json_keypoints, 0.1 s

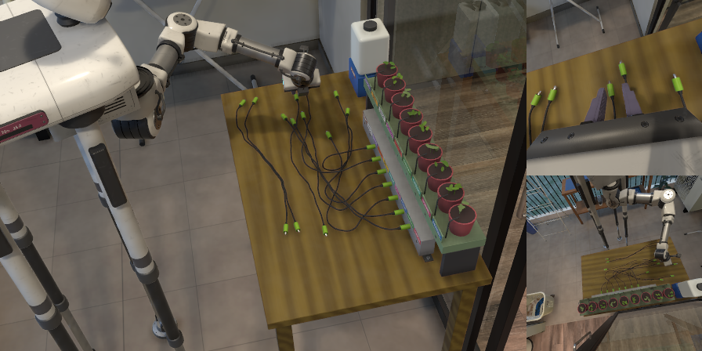R 796 188 48, 20 54 -82, 93 -37 -1, 29. Base. Camera 37 -1233 1335, 27 64 -72, 88 -47 -10
{"arm": {"points": [771.9, 124.2, 146.4, 773.9, 197.3, 48.2, 819.0, 179.5, 47.9]}, "base": [0.0, 0.0, 0.000]}

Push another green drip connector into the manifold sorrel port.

{"arm": {"points": [769.2, 126.6, 139.8, 770.9, 199.7, 41.6, 816.1, 182.1, 41.3]}, "base": [0.1, -0.1, 0.000]}
